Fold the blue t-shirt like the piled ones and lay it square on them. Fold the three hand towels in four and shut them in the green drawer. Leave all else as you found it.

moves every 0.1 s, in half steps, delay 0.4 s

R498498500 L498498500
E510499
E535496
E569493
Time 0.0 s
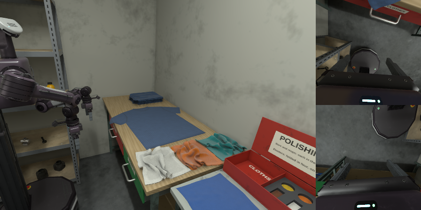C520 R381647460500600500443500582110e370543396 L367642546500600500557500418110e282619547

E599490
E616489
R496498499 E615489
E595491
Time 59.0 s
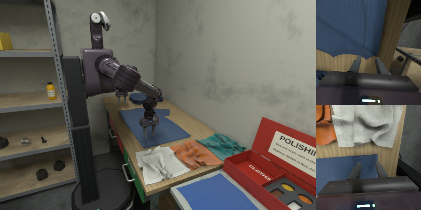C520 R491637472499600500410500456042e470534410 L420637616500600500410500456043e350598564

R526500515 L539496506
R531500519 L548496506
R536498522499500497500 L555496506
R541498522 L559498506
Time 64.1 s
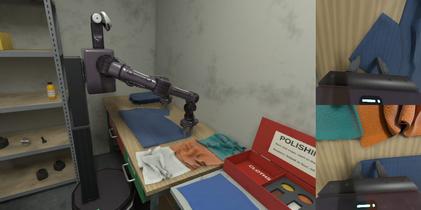C520 R559655507500600500410500456042e505555465 L524656629500600500410500456049e442575596

R496504500 L492502498
R496504500 L492506498
L492506498
R497502501
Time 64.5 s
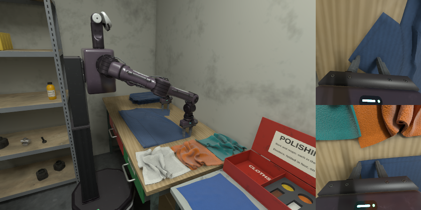C520 R558656507500600500410500456042e505555464 L524656629500600500410500456049e443574597

hold
R497502501 L491504500
R497504501
hold
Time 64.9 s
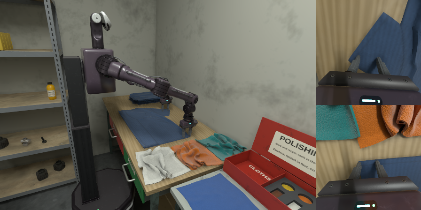C520 R557656506500600500410500456042e505555465 L524657629500600500410500456049e444572597

R497504501
L492502498
R497504501501500498494 L492504498500500500495
R496504500 L490504497
R494504499 L490504497500500500490
R494504499500500500490 L490504497500500500490
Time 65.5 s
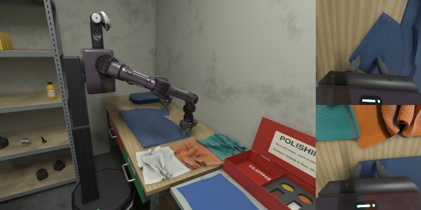C520 R557657506500600500410500456042e505556465 L524657629500600500410500456049e444571597

R494504499500500500492
R494502499 L490504497500500500497
R494504499500500500497 L488504497500500500490
R492504498 L488504497500500500495
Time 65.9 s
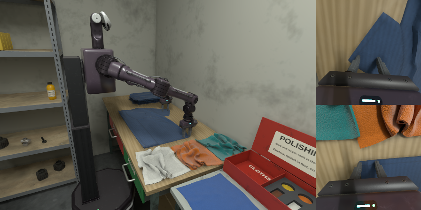C520 R557657506501600500410501456037e504556464 L524657629500600500410500456049e444573597

R492504498500500500497
L490504497
R494504499500500500497 L490504497499500502494
R492504498 L490506497500500500490
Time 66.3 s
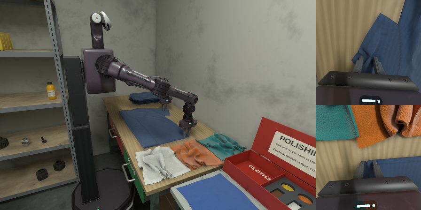C520 R557657506500600500410500456026e504556464 L523657629500600500410501456029e442575596

R493504497500500500496
R491504496 L488504497
R493504497500500500496 L488504497499500502500
R492504498 L490506497499500502490
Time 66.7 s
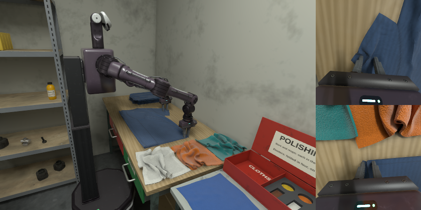C520 R556657506500600500410500456020e504556463 L523657629500600500410500456031e442575596

R492504498500500500497
L490504497500500500500
R493504497500500500497 L490504497500500500496
R491504496 L490506497
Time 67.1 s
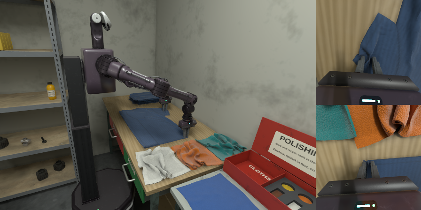C520 R555657506500600500410500456013e504555462 L522657629500600500410501455021e441576596

R493506497500500500497 L490506497500500500497
R493504497
R491504496 L490506497
hold
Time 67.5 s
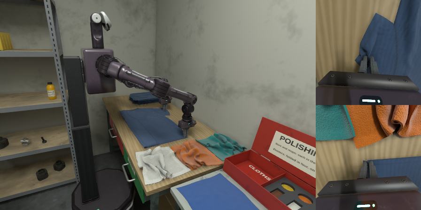C520 R555657505501600500410501456005e504555461 L522657629500600500411500455007e441577595

hold
R493506497 L490506497499500502490
hold
R493504497
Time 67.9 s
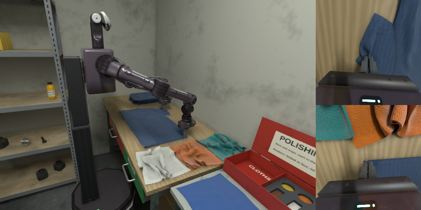C520 R554657505501600501410501456003e504555460 L522657628501600501411501455004e440578595

hold
hold
hold
hold
L490502497500500500500
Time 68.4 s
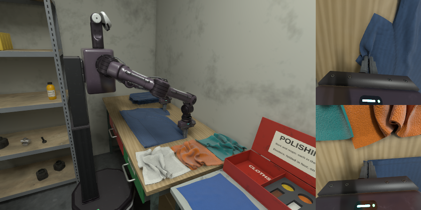C520 R554657505501600501410501456003e503555459 L522657628500600501410501455003e440578595

R494502499497500501500 L490496497
R492496498 L489486499502500496500
R493492497 L489474499503500495500
R495486497 L488464497503500495500
R494480499499498502500 L488458497502500492500
R494478499 L487456496503500490500
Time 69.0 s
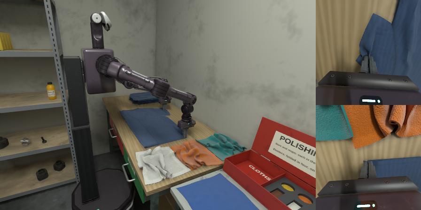C520 R554656505501600500410501456003e504555460 L521656628501600501410501456003e439580595

R492480498 L485456495504500491500
R490480497 L481456493503500493500
R490480497 L476456490503500493500
R488480497 L472458489503500493500
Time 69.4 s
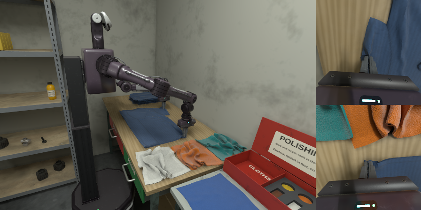C520 R553654504500600499411499455003e504554458 L520648627507600503411507456003e433587592

R487482496 L470460488503500493500
R487482496 L469462487503500493500
R487482494 L465464485503500493500
R485484495 L461466484503500493500
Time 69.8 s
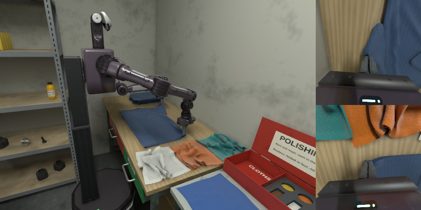C520 R552650504500600499411499455003e503553456 L516639625513599506411514456003e425593591

R483486494 L460468483503500495500
R483486494 L458472482501500494500
R483486494 L459476480501500494500
R481488493 L456480481502500496500
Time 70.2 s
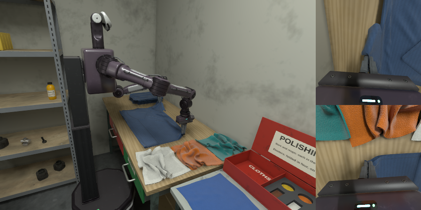C520 R549646503500600499411499455003e503551452 L509631622518598509412520457003e417598590

R481490493 L454482480501500498500
R481492493 L452484479501500498500e463508509
R481492493 L451486478501500498500
R481494493 L451490478501500498500
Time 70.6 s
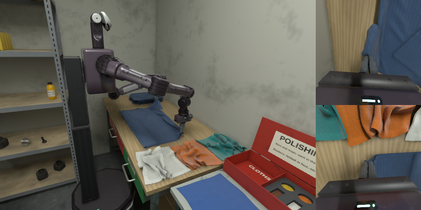C520 R546644501500600499411500455003e502550449 L500625618522597511413525457003e407602590

R479496492 L451494478
R479498492 L451498478
R481498493 L450502480
R481500493 L451506478499500502500
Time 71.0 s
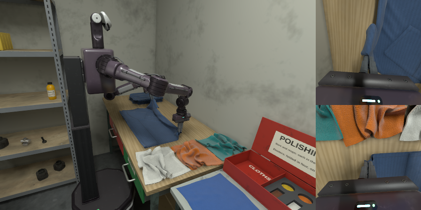C520 R543642499500600499411499455003e500549445 L490621613524596512414526457003e398604591

R481502493 L451508478
R481502493 L452510479498500504500
R481502493 L454512480
R481504493 L454514480498500504500
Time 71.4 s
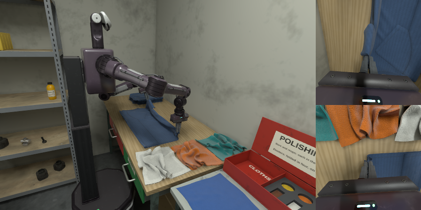C520 R539642497500600499411499455003e499549442 L480621608524596512414527457003e387606591

R482506491 L454520480497500505500e464496500
R484506492 L458524482497500505500e465496499
R485508495 L460526483497500505500e466496492
R485510495 L461528484497498505500e469494490
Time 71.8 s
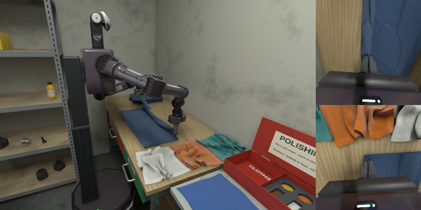C520 R535643496500600499411499455003e497549439 L470624603522597511413524457003e377606590

R485510495 L465530485497500507500e472494489
R485510495 L467534486497500507500e477496487
R487512496 L469536487495500506500e480498486
R488514497 L472538489495500506500e484498483
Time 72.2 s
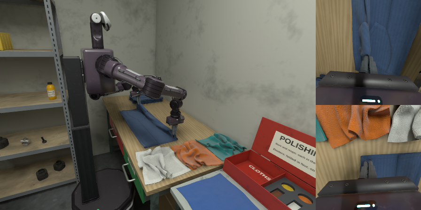C520 R532645494500600499411499455003e496549437 L461629598517598509412520457003e368605590

R490514497 L476538490496500509500e491498482
R490514497 L479540492497500510500e495502482
R492514498 L483540494496500509500e501504480
R495514497 L487540496496500509500
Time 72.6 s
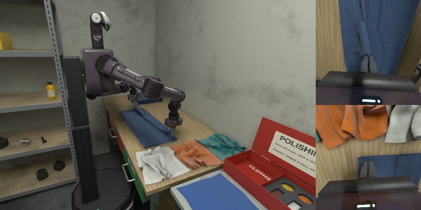C520 R530648493500600499411499455003e495550436 L455637595513599505411514456003e362603587

R496514498 L488538497497500507500
R496512500 L492534498497500507500
R496510500 L493528497497500505500
R496506500 L496518500498500504500
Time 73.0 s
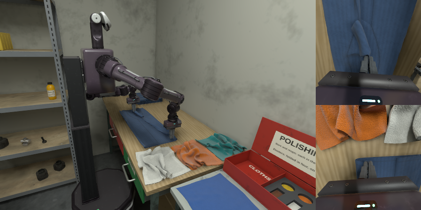C520 R528651492500600499411499455003e494551435 L451646593505600502411506456003e360603583

R496504500 L497512501
L497506501499500502500
R497500501
hold
